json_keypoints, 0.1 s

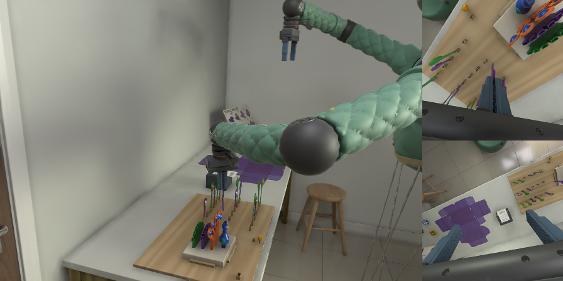R 632 -107 664, 0 0 -100, 0 100 0, 110. L 703 352 204, 1 -14 -99, 73 68 -9, 2. Camera 198 1367 688, 47 -84 -26, -87 -49 3
{"right": {"points": [632.3, -106.4, 783.9, 632.0, -171.6, 664.0, 632.1, -41.6, 663.7]}, "left": {"points": [701.6, 368.5, 323.1, 711.0, 359.3, 203.3, 695.0, 344.2, 205.2]}}

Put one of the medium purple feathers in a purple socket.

{"right": {"points": [632.5, -106.7, 783.7, 632.3, -171.8, 663.7, 632.4, -41.8, 663.6]}, "left": {"points": [697.1, 415.3, 337.0, 704.5, 396.5, 218.3, 696.0, 378.9, 222.2]}}
